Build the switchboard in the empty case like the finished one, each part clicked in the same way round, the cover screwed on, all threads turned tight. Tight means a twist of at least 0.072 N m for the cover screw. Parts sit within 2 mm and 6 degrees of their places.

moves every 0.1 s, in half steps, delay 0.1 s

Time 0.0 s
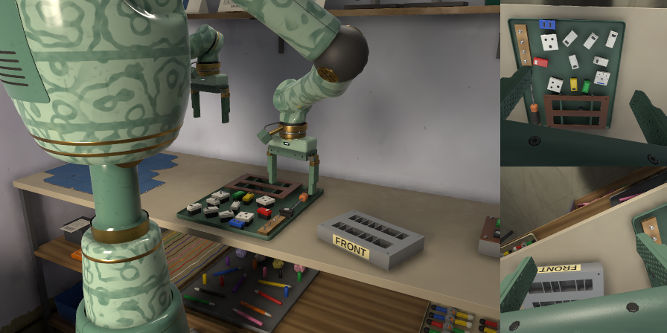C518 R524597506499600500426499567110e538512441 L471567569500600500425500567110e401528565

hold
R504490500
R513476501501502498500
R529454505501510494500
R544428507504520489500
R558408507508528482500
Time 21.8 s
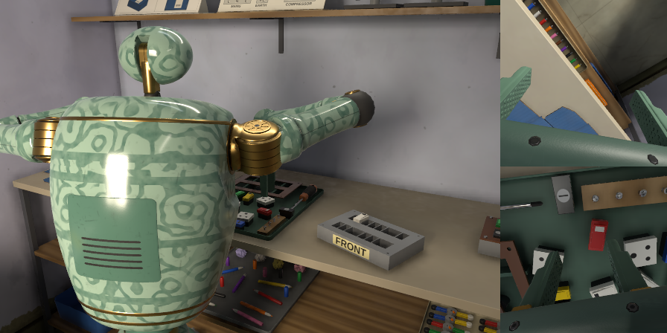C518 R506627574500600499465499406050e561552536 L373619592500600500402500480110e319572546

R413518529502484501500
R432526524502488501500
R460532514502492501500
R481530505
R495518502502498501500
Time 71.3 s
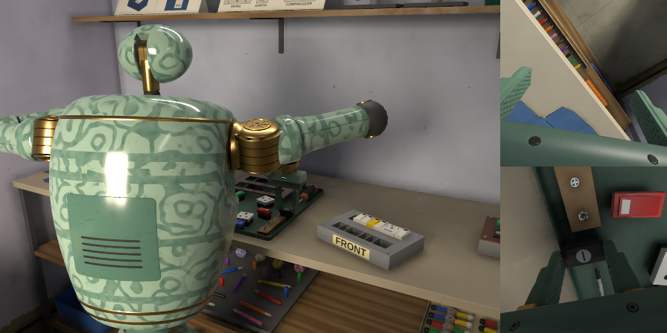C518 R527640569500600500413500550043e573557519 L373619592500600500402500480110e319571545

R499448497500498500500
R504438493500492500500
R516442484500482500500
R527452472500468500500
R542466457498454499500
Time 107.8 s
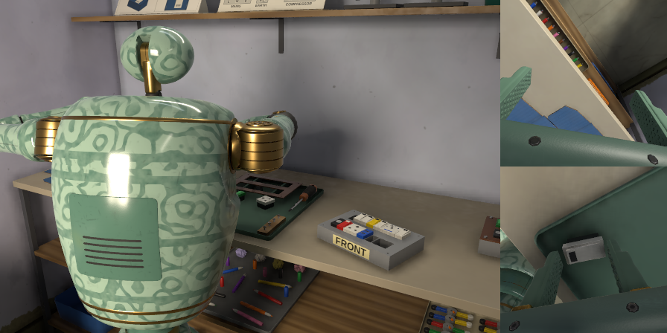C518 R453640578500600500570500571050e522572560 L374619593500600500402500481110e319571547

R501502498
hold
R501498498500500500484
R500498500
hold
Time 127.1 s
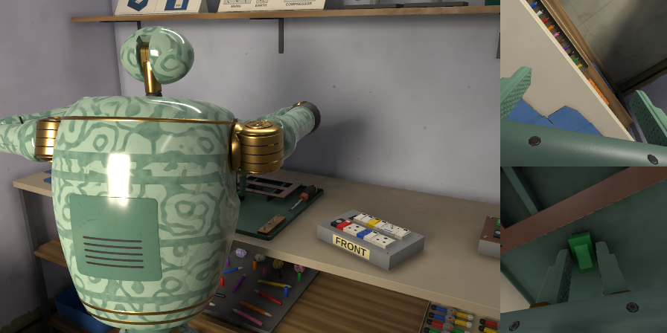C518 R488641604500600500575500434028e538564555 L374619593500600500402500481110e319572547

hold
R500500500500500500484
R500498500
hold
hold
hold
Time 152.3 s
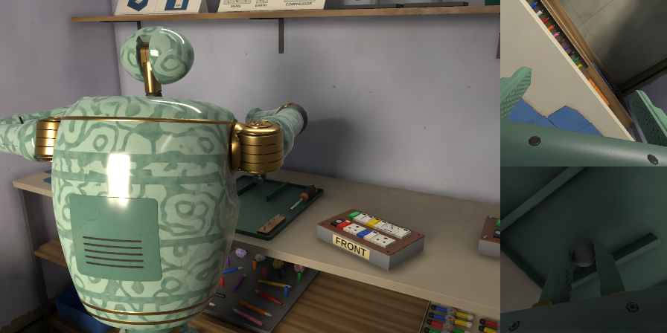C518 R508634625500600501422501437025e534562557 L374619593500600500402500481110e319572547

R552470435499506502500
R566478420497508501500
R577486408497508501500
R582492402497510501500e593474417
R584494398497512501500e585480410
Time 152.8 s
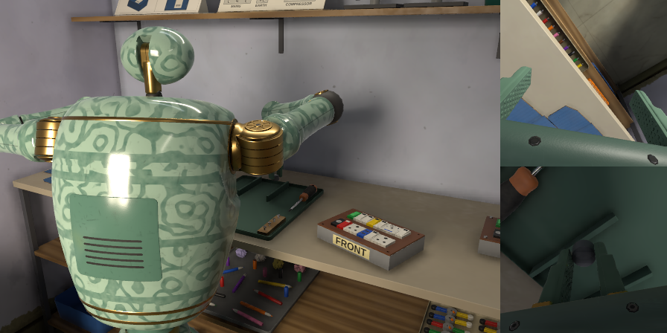C518 R525627605500600501419500442025e559553539 L374619593500600500402500481110e319572547

R585494397498512499500
R586494395498512499500
R585494397497512501500
R585494397497512501500
R586494395498512499500
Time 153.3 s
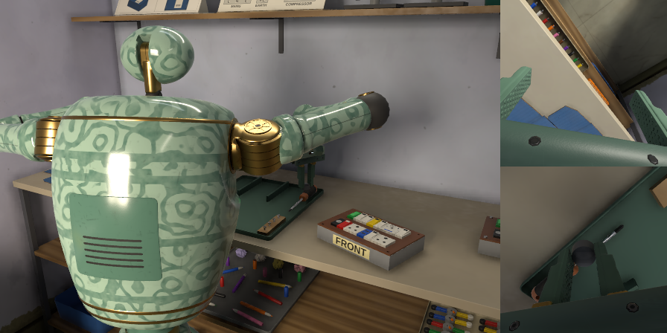C518 R548625578500600501413500451025e578554509 L374619593500600500402500481110e319571547

R585494397498512499500
R587496397498512499500
R587496397498510499500
R586494399498510499500
R585494397498510499500e483560387
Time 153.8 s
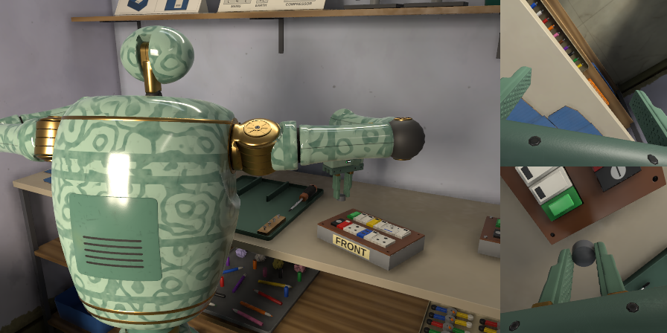C518 R571624550500600501408500461025e583565475 L374619593500600500402500481110e319571547

R587498397498510499500e477556398
R581504403498510499500e472548415
R576510410498508499500e470542431
R554516436498506499500
R532518463
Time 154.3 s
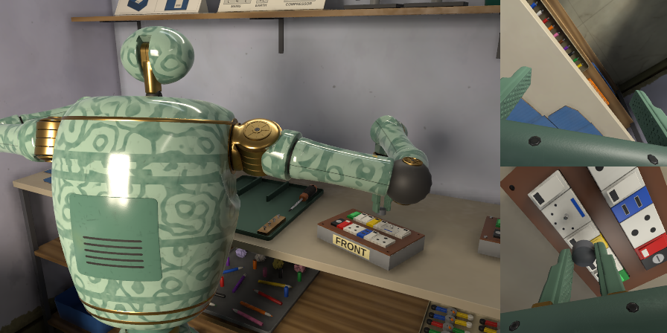C518 R592625525499600501405500469025e576578454 L374618593500600500402500481110e319571547

R514512483
R506504494
hold
hold
R500506500
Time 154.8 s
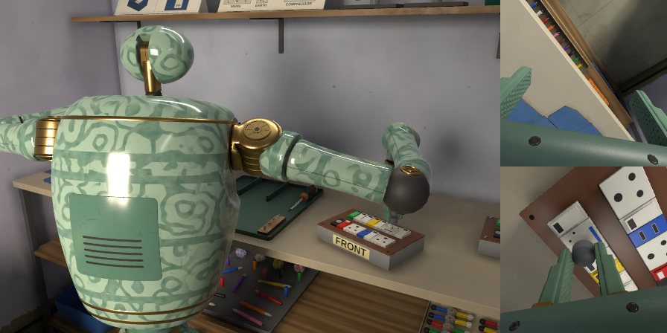C518 R595627522500600500405500470025e575579452 L374619593500600500402500481110e319571547

R498510499
R498510499
R501508498
R501508498
R500506500
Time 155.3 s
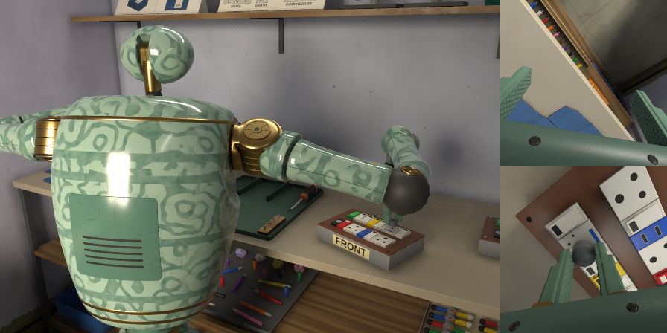C518 R595629522500600500405500470025e575579452 L374619593500600500402500481110e319571547

R500506500
R500506500
R500504500
hold
hold
R500510500
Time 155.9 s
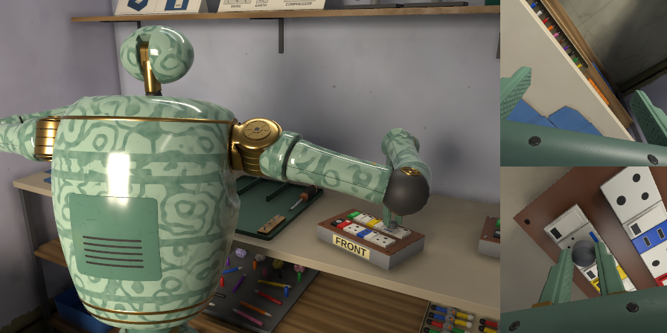C518 R595631522500600500405500470025e575579452 L374619593500600500402500481110e319571547

R500520500
R500520500
R500522500e497514501
R501514498e498508499
R501504498e500500500
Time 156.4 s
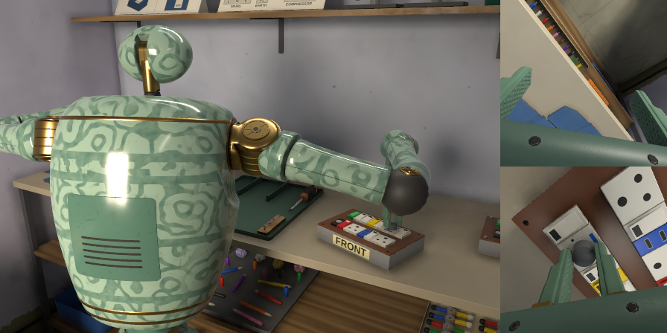C518 R595632522501600500405501469025e575580452 L374619593500600500402500481110e319572547

R500502500e500500500
Re500500500
hold
hold
R500500500500500500500
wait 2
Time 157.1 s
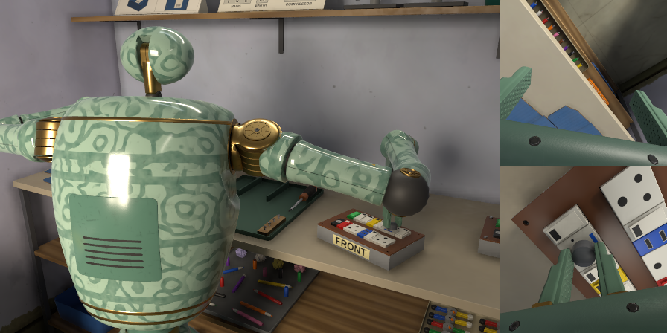C518 R595632522501600500405501469025e575580452 L374619593500600500402500481110e319572547

hold
R500500500500500500510
R500500500500500500507
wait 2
R500494500
R500484500501500503500
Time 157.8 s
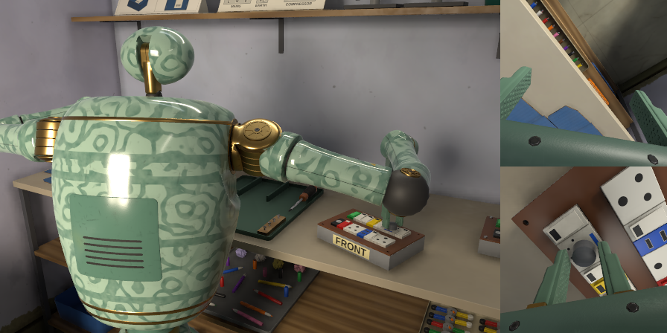C518 R595632522501600500405501469032e575580452 L374619593500600500402500481110e319572547

R494478503501498503500
R477482517500492500500
R452488533500478500495
R426492550500458500500e517488539
R408494563500442500496
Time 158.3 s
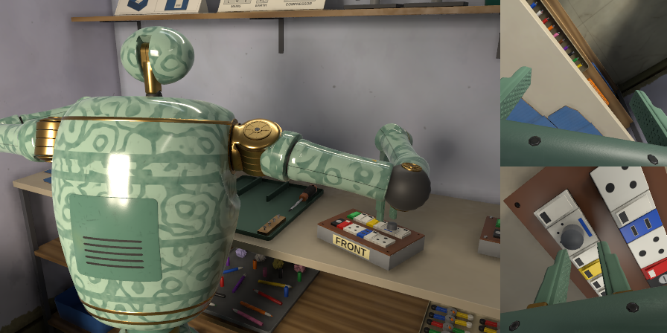C518 R587628527500600500409500458027e577576457 L374619593500600500402500481110e319572547

R393494568500428500500
R384496568500418500495
R382496567502412501500
R380498563502410501500
R377496560502412501500
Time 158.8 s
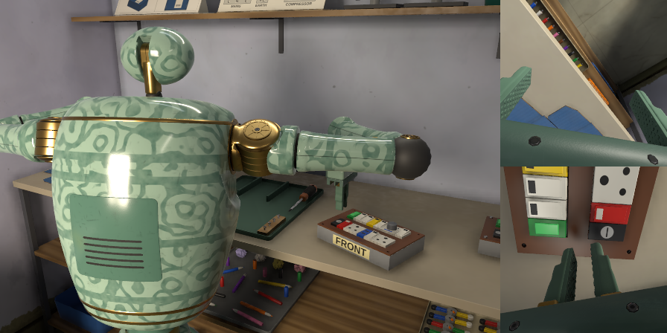C518 R557627546501600500460500408017e583563481 L374618593500600500402500481110e319572547

R379498556502416501500
R388502549501424503500
R399510542501436503500e471472610
R418520532502452501500
R439528523502464501500
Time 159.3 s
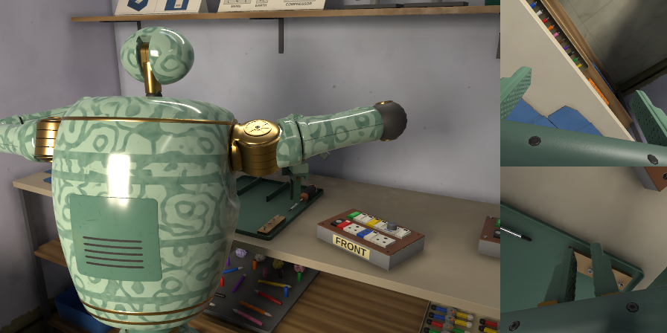C518 R527628559501600500529500404017e577554513 L374619593500600500402500481110e319572547

R467532514501478503500
R485528506502488501500
R495516502
hold
hold
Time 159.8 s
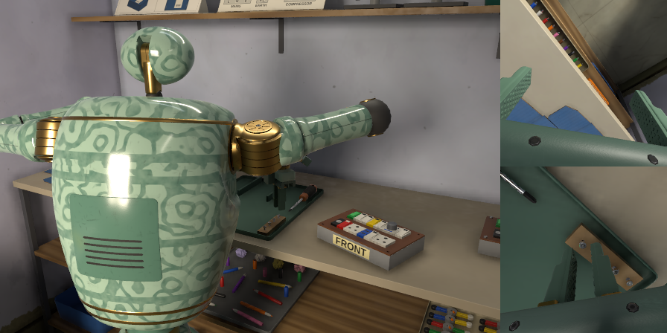C518 R520635561500600500543500410017e575557519 L374619593500600500402500481110e319572547

hold
R500512500
R498524499
R498528499
R500526500
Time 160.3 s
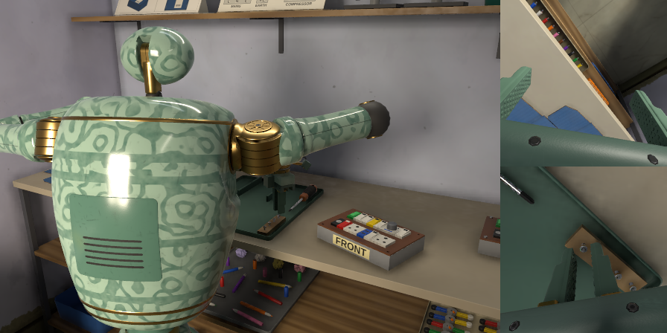C518 R520639561500600500543500410017e574559520 L374619593500600500402500481110e319572547

R500516500
R500504500500500500500
hold
R501500498500500500482
hold
hold
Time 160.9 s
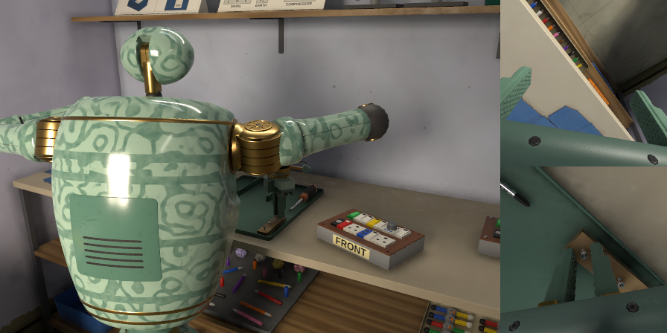C518 R520642561500600500543500409008e574560520 L374619593500600500402500481110e319572547

hold
R498498499
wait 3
R501482498
R503464499500498500500
R507450499500488500500
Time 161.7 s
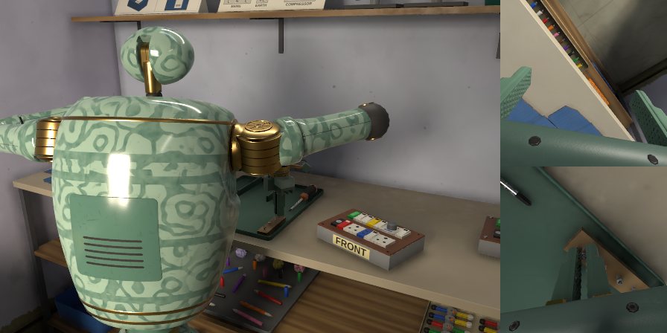C518 R520638561500600500543500410008e575558519 L374619593500600500402500481110e319572547

R515446497500476500500
R532448495500464500500
R551458494498454499500
R573472493498444499500
R590482491500432500500
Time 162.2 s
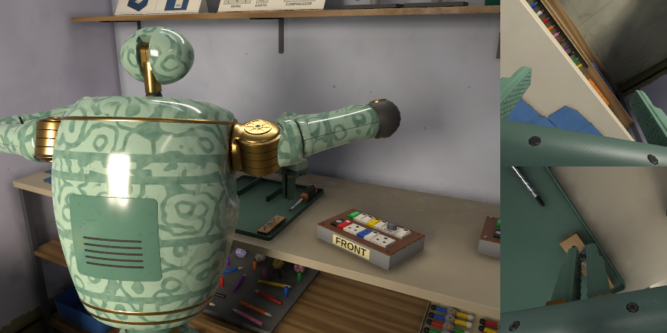C518 R532626560500600500573500432008e579556507 L374619593500600500402500481110e319572547

R607488489500416500500
R621492488501402498500
R629492487501398498500
R626494488501404498500
R607504489499422497500
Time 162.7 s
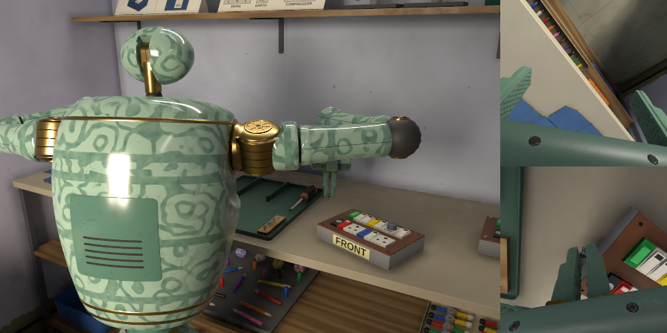C518 R564623557499600500599501511008e583563487 L374619593500600500402500481110e319572547

R587514492499440497500
R555522496501462498500
R526524499501482498500
R507516499
R500506500500498500500
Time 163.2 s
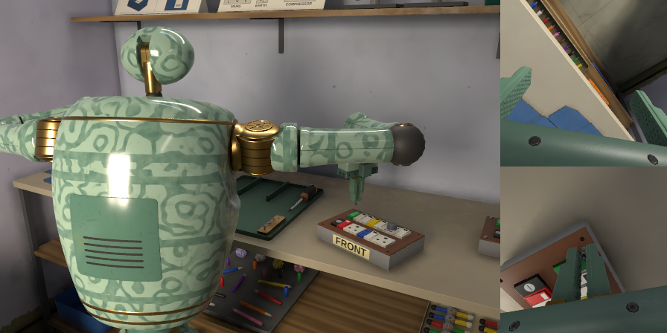C518 R577628556500600500591500541008e583564484 L374619593500600500402500481110e319572547

hold
hold
hold
R498502503
R497506505
R496506503
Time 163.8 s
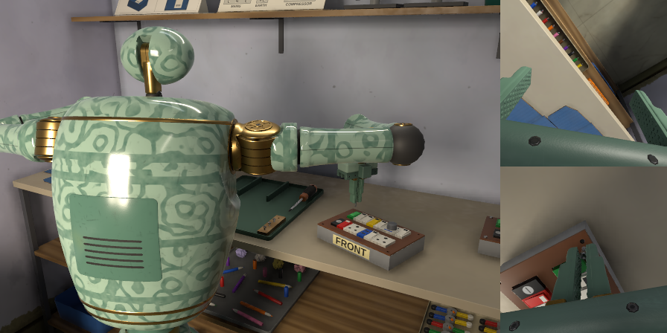C518 R577629557500600500591500541008e583564485 L374619593500600500402500481110e319572547

R497504501
R498506499
R501508498
R501510498
R500510500
